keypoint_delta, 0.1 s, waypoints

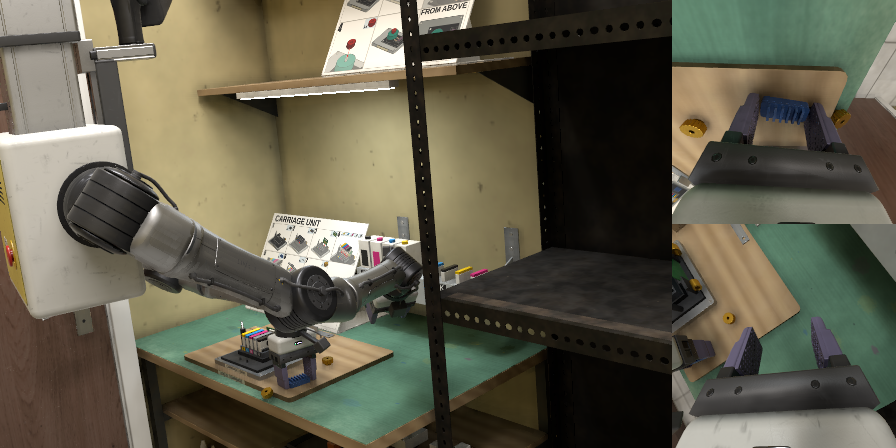R 57 542 1670, -19 71 68, 96 0 28, 62. L -155 652 1605, 0 100 -1, -84 0 -54, 58. Base. Camera 678, -2 20 98, 99 10 0

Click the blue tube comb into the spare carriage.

R500500500501499501501500499 L500500499510500507490499497 B500500499
